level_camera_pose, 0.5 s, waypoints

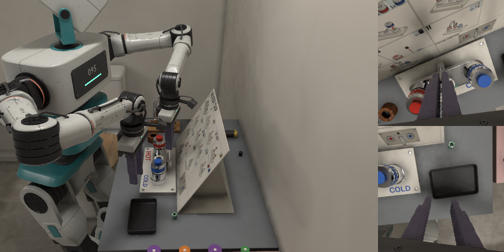R -147 690 796, 0 100 0, -22 0 -98, 37. L -52 714 996, -1 100 0, -22 0 -98, 5. Base. Camera 840, 2 53 85, 100 -3 0
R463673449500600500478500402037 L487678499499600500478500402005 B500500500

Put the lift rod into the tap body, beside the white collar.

L487681499500600500478500402000
